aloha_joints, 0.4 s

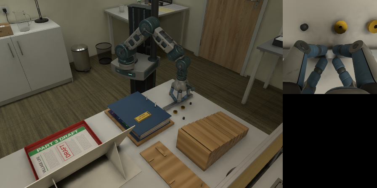R joints -32 -54 36 97 0 47 154, 229 503 778, 0 0 -100, 38 -93 0, 22, tips 0 -20 156, 21 0 157, 0 21 157, -21 0 157. Torso joints 509. Base. Camera 1258 832 1597, -69 -41 -59, -51 86 -1
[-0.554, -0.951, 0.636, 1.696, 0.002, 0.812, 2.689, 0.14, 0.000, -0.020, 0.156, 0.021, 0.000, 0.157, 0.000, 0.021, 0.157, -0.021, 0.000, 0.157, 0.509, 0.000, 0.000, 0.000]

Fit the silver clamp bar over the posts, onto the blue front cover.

[-0.508, -0.958, 0.534, 1.703, 0.003, 0.904, 2.487, 0.05, 0.000, -0.001, 0.146, -0.008, 0.000, 0.139, 0.000, -0.009, 0.138, 0.008, 0.000, 0.139, 0.509, 0.000, 0.000, 0.000]
